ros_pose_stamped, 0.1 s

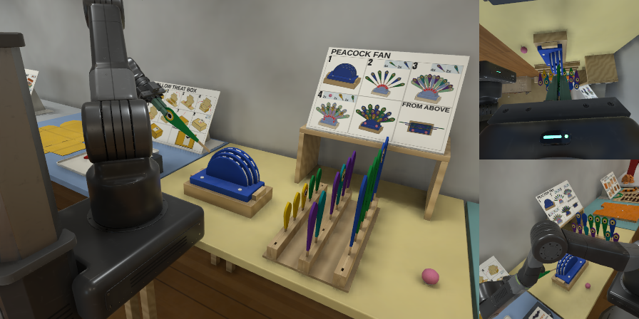R 515 322 246, 0 -80 -60, 100 0 0, 3. Base. Camera -319 -504 557, 79 47 -40, 53 -85 3
pose: {position: {x: 0.5152, y: 0.3224, z: 0.2460}, orientation: {x: 0.631, y: 0.632, z: -0.317, w: 0.319}}
gripper: {position: 0.0029}
base: {forward: 0.0000, left: 0.0000, turn_left: 0.000}

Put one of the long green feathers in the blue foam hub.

pose: {position: {x: 0.5163, y: 0.3191, z: 0.2391}, orientation: {x: 0.630, y: 0.633, z: -0.317, w: 0.319}}
gripper: {position: 0.0001}
base: {forward: 0.0000, left: 0.0001, turn_left: 0.000}
